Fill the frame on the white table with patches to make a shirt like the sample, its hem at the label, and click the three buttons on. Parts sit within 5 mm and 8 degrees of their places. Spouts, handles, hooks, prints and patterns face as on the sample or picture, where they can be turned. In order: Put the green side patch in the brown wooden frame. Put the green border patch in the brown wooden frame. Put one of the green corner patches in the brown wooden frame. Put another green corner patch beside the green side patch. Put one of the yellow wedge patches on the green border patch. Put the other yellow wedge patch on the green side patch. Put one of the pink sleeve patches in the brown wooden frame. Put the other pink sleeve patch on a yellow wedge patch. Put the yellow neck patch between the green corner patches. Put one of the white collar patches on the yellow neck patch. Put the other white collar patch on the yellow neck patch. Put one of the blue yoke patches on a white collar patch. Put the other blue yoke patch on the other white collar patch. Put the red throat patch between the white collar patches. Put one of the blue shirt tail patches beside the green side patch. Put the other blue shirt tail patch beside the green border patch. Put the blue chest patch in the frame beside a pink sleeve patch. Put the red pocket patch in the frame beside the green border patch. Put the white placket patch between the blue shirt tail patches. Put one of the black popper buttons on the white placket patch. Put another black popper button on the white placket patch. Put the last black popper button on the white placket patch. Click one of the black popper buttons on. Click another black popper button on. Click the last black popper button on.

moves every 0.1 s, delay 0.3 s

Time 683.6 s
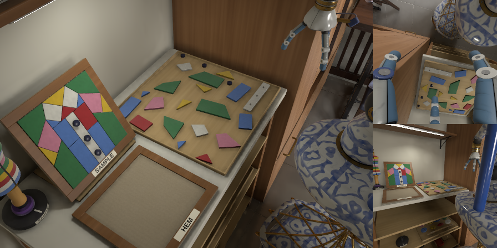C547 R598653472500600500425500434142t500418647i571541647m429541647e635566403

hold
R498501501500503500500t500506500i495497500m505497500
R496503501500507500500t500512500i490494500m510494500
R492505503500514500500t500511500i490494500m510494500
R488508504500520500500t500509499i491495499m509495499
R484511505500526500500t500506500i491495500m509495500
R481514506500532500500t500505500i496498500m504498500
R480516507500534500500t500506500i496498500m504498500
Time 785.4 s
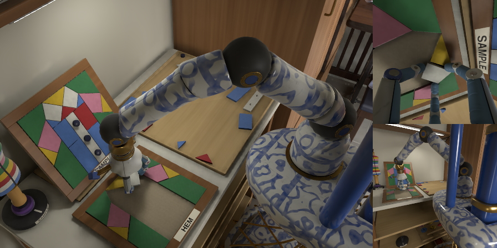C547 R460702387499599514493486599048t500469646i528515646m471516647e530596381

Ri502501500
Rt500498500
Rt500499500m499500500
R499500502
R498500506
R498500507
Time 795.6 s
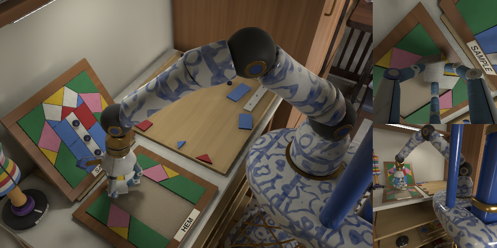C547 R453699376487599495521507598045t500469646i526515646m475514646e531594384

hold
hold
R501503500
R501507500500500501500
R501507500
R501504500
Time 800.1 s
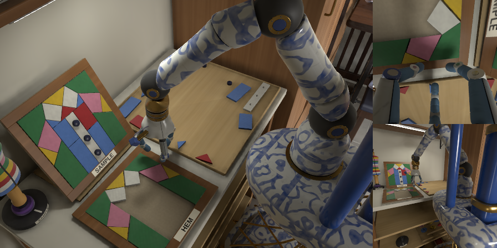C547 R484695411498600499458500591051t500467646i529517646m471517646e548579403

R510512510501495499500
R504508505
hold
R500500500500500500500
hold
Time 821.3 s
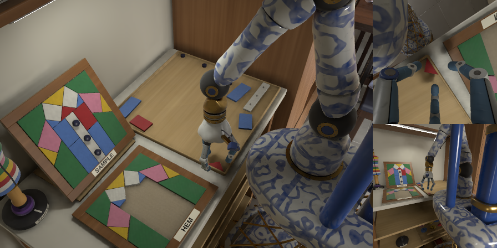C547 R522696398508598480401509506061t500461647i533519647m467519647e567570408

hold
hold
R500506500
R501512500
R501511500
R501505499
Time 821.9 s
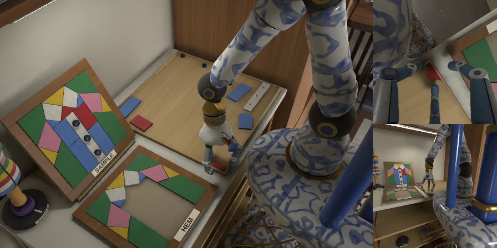C547 R523698397510597479401511506061t500461647i533519647m467519647e564572409

R502502497500500500500
R504500496
R503499497
hold
R502500501
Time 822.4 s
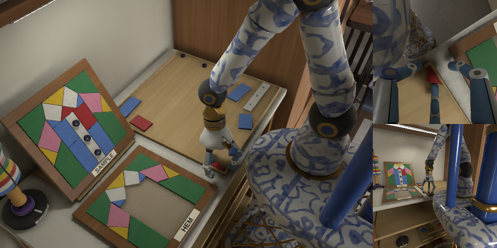C547 R524702396510597479401512505061t500461647i533519647m467519647e562573410

R504500503
R505500503
R505500503
R502500504m502498500
R499499505
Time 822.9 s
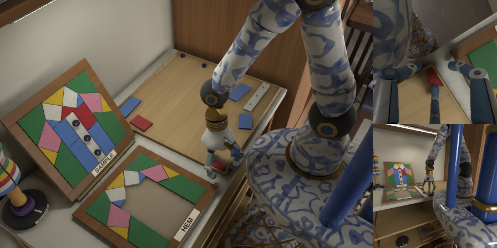C547 R526702397510597479401512506063t500461647i533519647m465520647e563572410

R498496505
R498492503
R499489501m500501500
R500489500
R500493500
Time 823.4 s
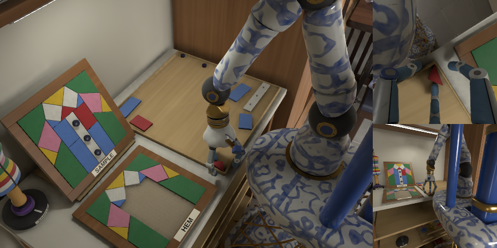C547 R526701399510597479401512506061t500461647i533519647m467519647e565572410

hold
hold
R498498501499496502500t500503500i497498500m503498500
R497497501499491504500t500503499i496497499m504497499
R496498501499485508500t500504499i496497499m504497499
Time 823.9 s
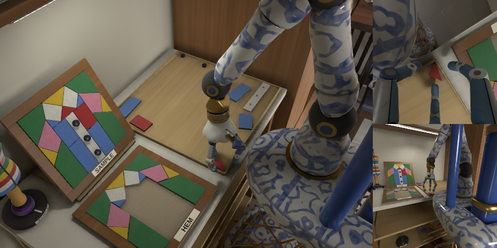C547 R526697399510597479401512506061t500461647i533519647m467520647e567571408

R495499502498481510500t500502500i498499500
R496501502498480510500t500503500i497499500m503498500
R496504502499482510500t500500501i501501501m499501501
R496506501500487508500i501501500
R498507500500492505500t500499500m498501500
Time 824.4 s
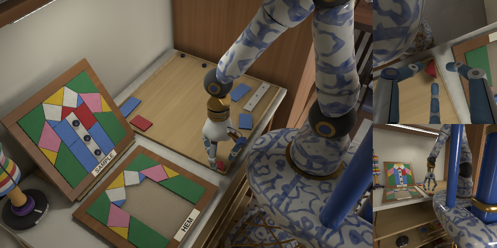C547 R523696400503597478402499480052t500465646i529517646m471517646e570570409

R499505500500496502500
hold
hold
hold
R501506500500500501500
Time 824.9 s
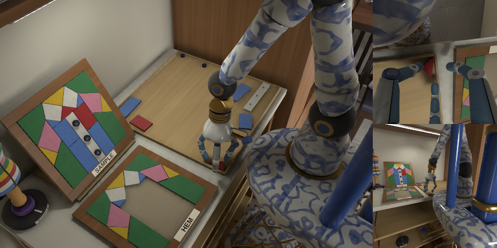C547 R522699400498597477408489463054t500465647i530518646m470517646e569570411

R501512500
R501510500
R501506500
R501503500
hold
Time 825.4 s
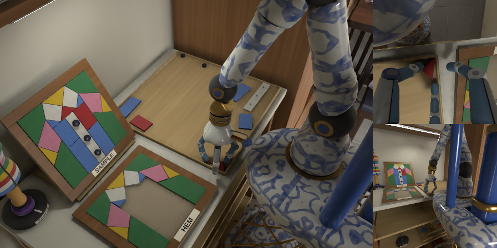C547 R522703400497597477408488463054t500465646i530518646m470517646e566572413

hold
Rt500504500i496497500m504498500
hold
hold
Ri499500500m501499500
Ri498499499m503498499
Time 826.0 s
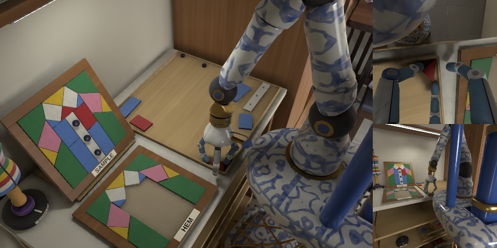C547 R522704400497597478408489463048t500468646i528516646m472516646e566572413

Ri498499499
Rt500503499i497498499
hold
R500500503
R500500507t500502500m503497499
R500500511
R501500512
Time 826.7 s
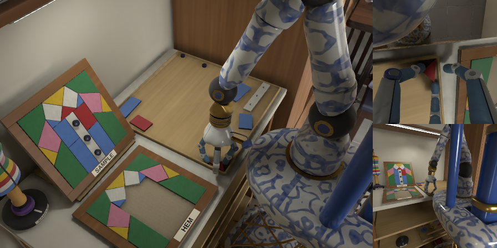C547 R522704400497597478408488463043t500470646i524514645m474516646e566572414

R501500512
R500500512
R500500509
R500500504
R500500501
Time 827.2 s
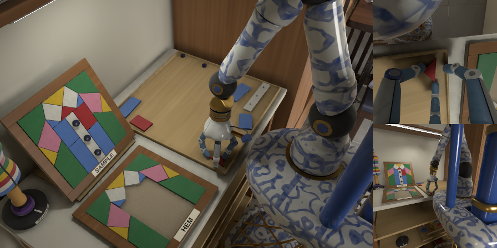C547 R523704407497597477408488463043t500470646i523514645m474516646e566572416

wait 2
Rt500501500m501498500
Rt500499500m501500500
Ri501501500m499501500
Rt500498500i502501500m498501500
Rt500497500i503502500
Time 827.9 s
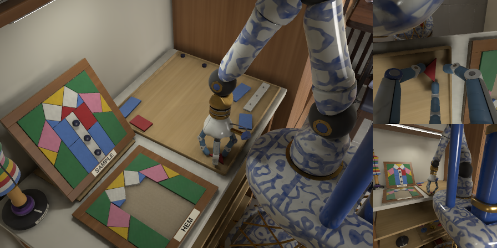C547 R522704408497597478408488463043t500469646i523514645m474517646e566572417

Rm498501500
Rt500497500m499500500
hold
R500498500
R500494500
R500491500i502501501
R500490500i503501501m499500500
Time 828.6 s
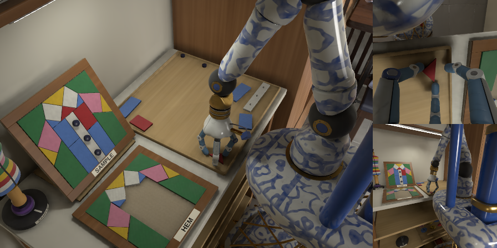C547 R522703408497597478408488463049t500466646i526515645m471518646e566572416

R500493500
R500497500i502501500
R500499500i501501500
hold
hold
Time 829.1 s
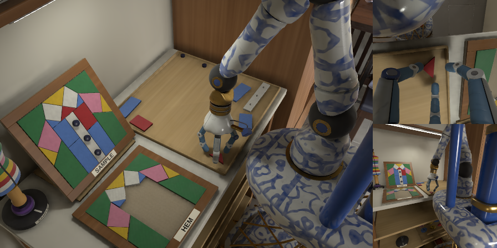C547 R522699408497597478408488463052t500465646i529516646m471518646e570571414

R501499500501504499500t500498500i503502500m497501500
R501498500503508498500
R502498500505514497500
R502499500506519496500
R503499501507522496500
R503500501508523496500
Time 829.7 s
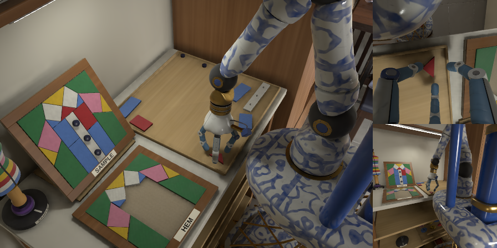C547 R523699408497598481405491471057t500464646i532518646m468518646e571570411

R503501500508522497500
R502502500507518498500
R501503501505513499500
R501503501503509499500
R501502500
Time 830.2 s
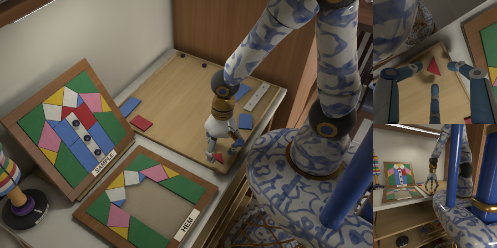C547 R524699408499600495401499511058t500464646i532519646m468519646e571569405

R500501499501502500500
R500500500
R500499500500500500500
hold
R500501500t500502500i498499500m502499500
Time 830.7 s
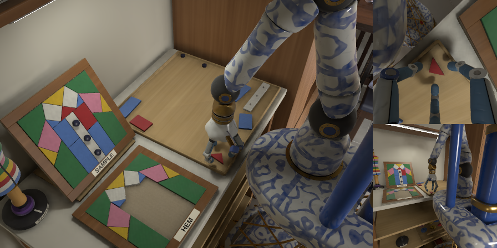C547 R525700409500600500403500522058t500464646i532519646m468519646e570569404

R501507500500499500500t500507500i493496500m507496500
R501512500t500511500i490494500m510494500
R500510500500499500500t500511500i490494500m510494500
R500506500t500511500i490494500m510494500
Rt500511500i490494500m510494500
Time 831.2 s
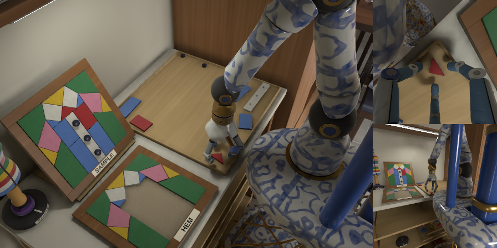C547 R525702409500600500402500521050t500468646i529517646m471517647e567570405

R501501500t500501500i497498499m503498499
Rt500505498i493496497m508496497
Rt500506497i492495496m508495496
Rt500506498
hold
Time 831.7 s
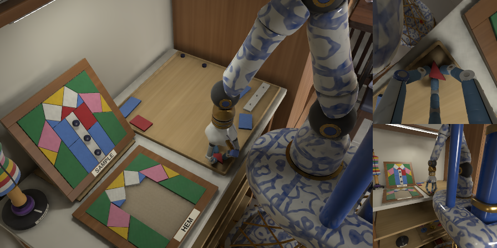C547 R525705409499600500402500521023t500481646i517510646m483510646e565571406

R500498500
R500492500m507497497
R498484499500499500500
R489479495500492501500
R478479489501483501500
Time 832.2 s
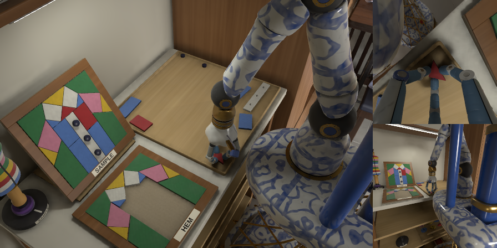C547 R525704409500600500402500521020t500482646i516509646m484508645e567570405

R466485484503474502500
R457492480503467503500
R454497478504464503500
R454499478505464503500
R454500478505464503500
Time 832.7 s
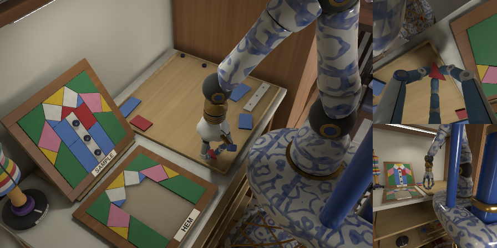C547 R513695403497600502401497490020t500482646i516509646m484509645e567570403

R454500478505464503500
R454500478506465503500
R454500478507465502500
R456501479507466502500
R459503480507468501500
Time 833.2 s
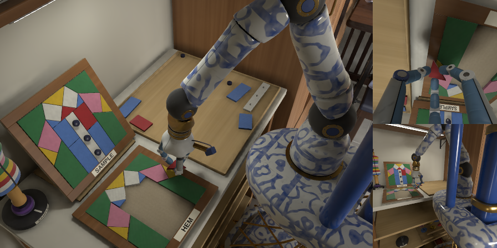C547 R488694391489599507430498428020t500482646i516509646m484509645e550577403

R464506483506473501500
R471509486505478501500
R480510491504485501500
R489510495502491501500
R495507498501496501500
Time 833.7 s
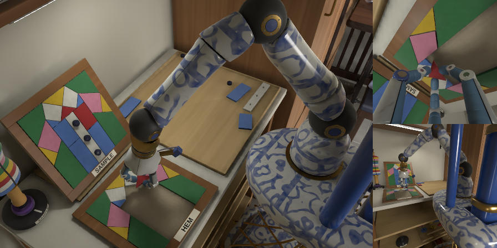C547 R465696380483598511481508402020t500482646i516509646m484509645e535588401

R499502500500499501500
hold
Ri492497497
hold
hold
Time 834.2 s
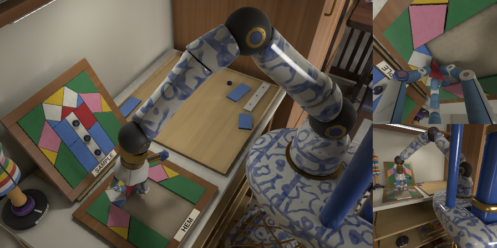C547 R461700378481597512493511401020t500482646i516509646m484509645e532591400

R500503501
R500507501
R500507501
R500504500
hold
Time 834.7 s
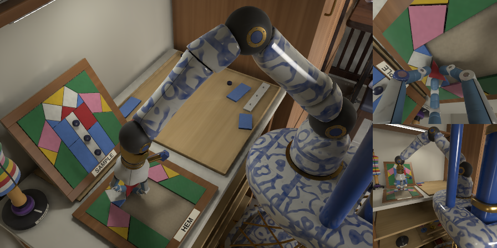C547 R461701378481597512493510401020t500482646i516509646m484509646e532592400

hold
R500500500t500503499i494497497m505498498
Rt500501499i498499499m502499499
Rt500499500i501500500m499500500
Rt500499500i501501500m499501500
Rt500498500i501501500m498501500
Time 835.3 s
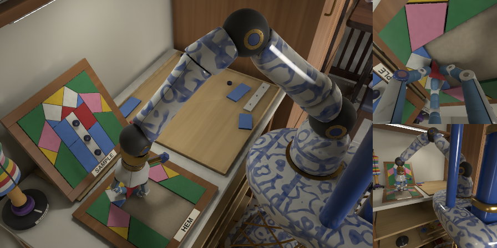C547 R461702378481597512493510401021t500482646i516509646m484509646e531592400

hold
hold
R498500501
R496500503
R496500503
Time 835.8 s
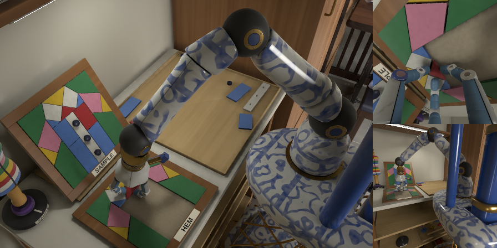C547 R461702378481597512493510401025t500480646i518510646m482510645e531592400

R497500502
hold
R500499500
R501497499499500499500
R501494499498500497500
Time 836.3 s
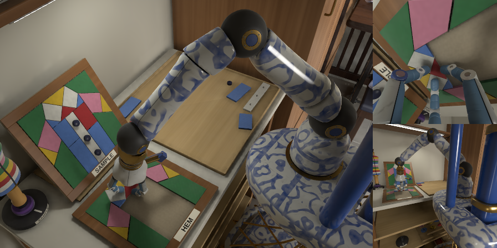C547 R459702379481597512493510401025t500480646i518511646m482510645e530593401

R501493500496500494500t500499501i501500500m499501501
R500493500495500493500t500498501i501501500
R500495501497500495500m499501501
R500498500m499501500
Rt500499500
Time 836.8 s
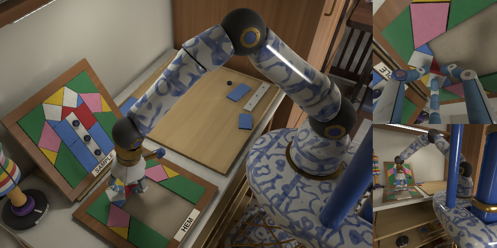C547 R459699379488599506494506400027t500479646i519511646m482510646e530594404

hold
R501499501t500497500i503501500m497502500
R504495505500501500500t500491500i508504500m492504500
R508490511500502500500t500486500i512507500m488507500
R517489521499503499500t500483500i515509500m485508500
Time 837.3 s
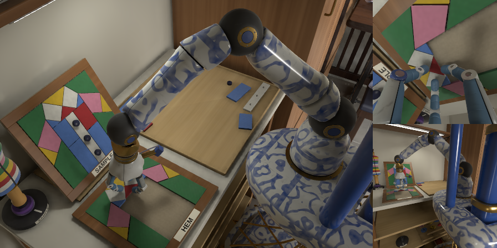C547 R460699379490599506494505400030t500477646i520512646m480512646e529595405

R526491530499505499500t500483500i516509500m484509500
R533495538499507499500t500485500i514508500m486508500
R537498544499508499500i510506500m490506500
R539499547498508499500
R540499547498508498500
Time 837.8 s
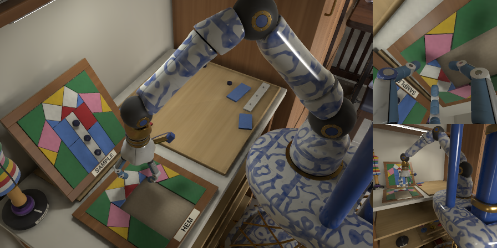C547 R471694392491599505486504401075t500454647i539522646m461522646e540586411

R540500547499508498500
R540500547499508498500
R540500546499508498500
R540500546499508498500
R540500547499509499500
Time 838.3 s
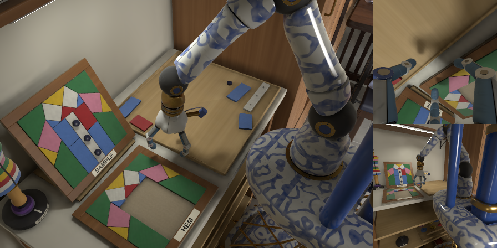C547 R493694418493600503471501404086t500449647i544526646m456525646e557577419

R540499547499509499500
R539499546499508498500
R539500546499508498500
R539500547500508498500
R540500547500508498500
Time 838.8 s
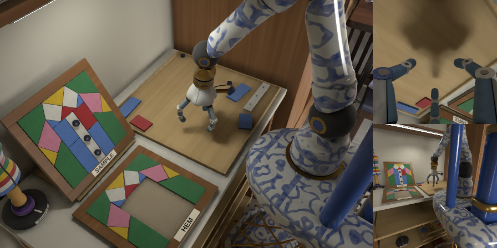C547 R515694444495600502456499410086t500449647i544526646m456526646e571573424

R540499546500508498500
R539500546500508499500
R538501545500508499500
R535503542499507498500
R530507535500506498500
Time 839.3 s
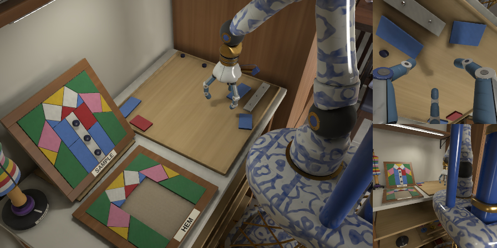C547 R537694470497600501443499418086t500449647i544526646m456526646e580574430

R523510527500505499500
R515512517500503499500
R508512510
R503507504501501500500
hold
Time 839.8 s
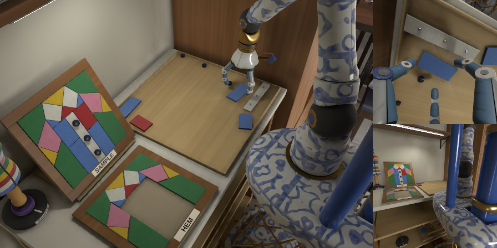C547 R552699487499600499435499424086t500449647i544526646m456526646e585578440

hold
hold
R500506500500499499500t500503500i497498500m503499500
R500512500t500509500i493496500m508496500
R500510501t500512500i489494500m511494500
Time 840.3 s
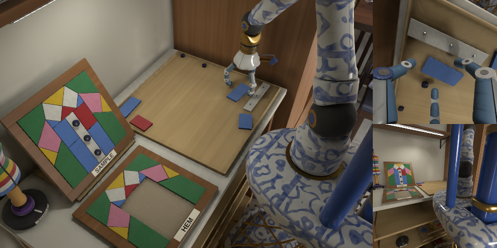C547 R552701489499600500434499425086t500449647i544526646m456526646e585579442

R500506500t500512500i490494500m510494500
Rt500512500i490494500m510494500
Rt500504500
Rt500504499i495497499m506497499
Rt500507498i491495498m510495498
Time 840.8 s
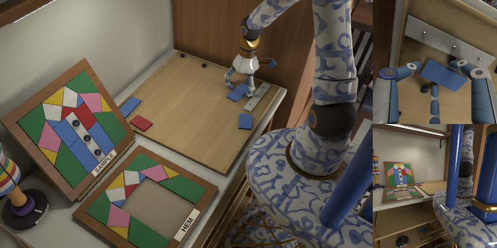C547 R552705489500600500435500424060t500464647i533519646m466520646e583581444

Rm508495498
Ri493496498
R500499500t500506499i493496498m507496498
R500492500
R499484498500499500500t500505499
R494480488500496500500
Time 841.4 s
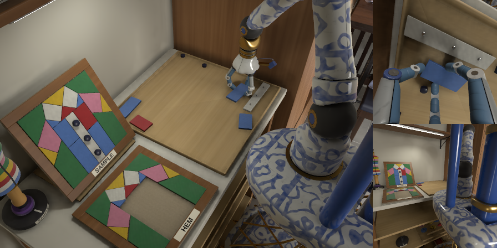C547 R552705489500600500435500424048t500469646i528516646m472516646e583581444

R487479477500492500500
R478484463499486500500
R472492452498482501500
R470497448498481501500
R470499448498480501500
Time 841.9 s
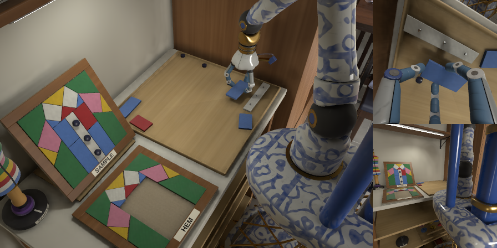C547 R548696481500600500442500419048t500469646i528516646m472516646e583575434

R469500447498480501500
R469500447498480501500
R469500447498480502500
R469501447497480502500
R469500447497480502500
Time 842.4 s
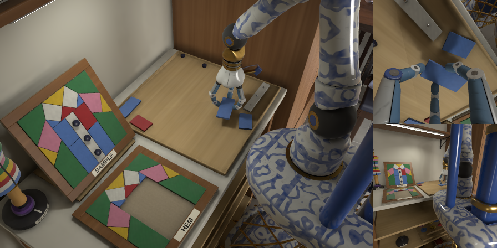C547 R532694452499600498476498403048t500469646i528516646m472516646e579571424

R469500446498481502500
R469500446498481502500
R468500447498480502500
R468500447498480503500
R468500447498480503500
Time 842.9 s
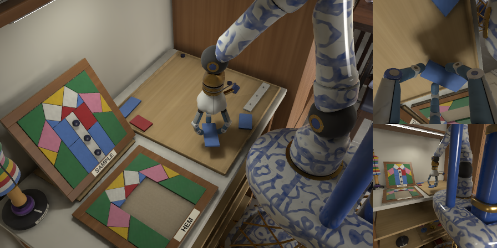C547 R515694423498600495513495401048t500469646i528516646m472516646e570572420

R469500447498480503500
R469501447498481503500
R469500447499481503500
R469500447499480503500
R470501449498481503500
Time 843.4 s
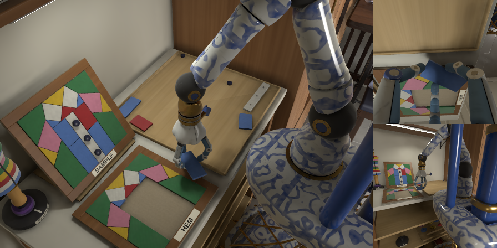C547 R498694393497600492549494413048t500469646i528516646m472516646e555578419

R472502453498483503500
R477505460499486503500
R482508468499488502500
R487510479499492502500
R492511488500496502500
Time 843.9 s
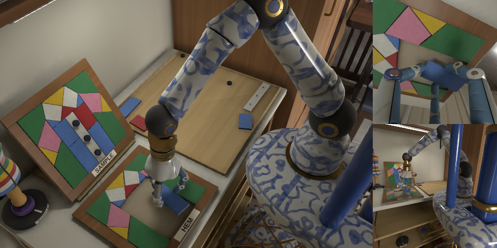C547 R482695365496599489576495435048t500469646i528516646m472516646e537588412

R497506495
hold
R500500501499500500500
hold
hold
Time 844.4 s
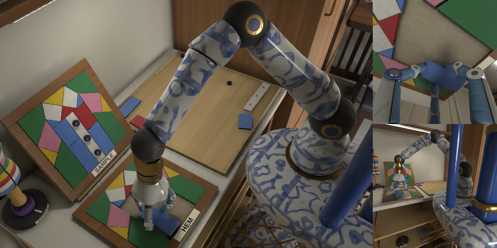C547 R477699357495599488583497444048t500469646i528516646m472516646e532593409

R501504500500500501500t500505498i492497498m507497498
R501507501
R500507501
R500504500
R500502500
